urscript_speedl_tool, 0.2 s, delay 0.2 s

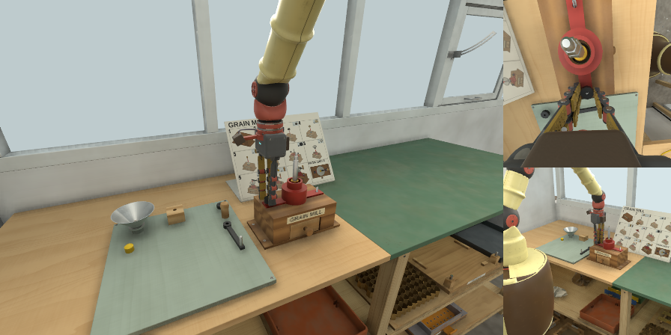R 42 318 566, 0 100 -1, 30 -1 -95, 27. Base. Camera 428, -1 38 92, 100 2 0

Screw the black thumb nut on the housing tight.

speedl(in_tool([-0.002, -0.003, 0.000, 0.01, 0.00, 0.17]), a=5)
rq_move(254)
set_base([0.000, 0.000, 0.00])
